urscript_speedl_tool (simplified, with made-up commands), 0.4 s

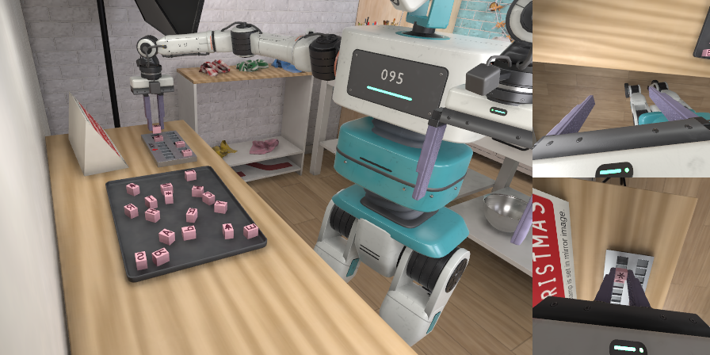R -349 468 1194, 0 100 0, 88 0 48, 27. L 304 275 443, 0 100 0, -68 0 73, 128. Base. Camera 530, 3 48 88, 100 -6 0

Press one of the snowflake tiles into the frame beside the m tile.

right: speedl(in_tool([0.000, 0.000, 0.004, 0.00, -0.01, 0.01]), a=5)
right: rq_move(220)
left: speedl(in_tool([0.000, 0.000, 0.000, 0.00, 0.00, 0.00]), a=5)
left: rq_move(0)
set_base([0.000, 0.000, 0.000])
